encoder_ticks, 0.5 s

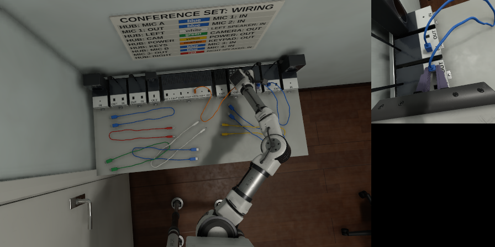R joints 41 99 -123 73 75 -75 121, 865 -233 52, 11 -57 -82, -99 -13 -4, 15. Torso joints 673. Base. Camera 489 109 1319, 13 1 -99, 4 -100 0
2510,3175,648,2877,2899,1199,3427,15,673,0,0,2048

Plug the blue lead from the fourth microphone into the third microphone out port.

2512,3175,650,2881,2900,1199,3427,28,673,0,0,2048
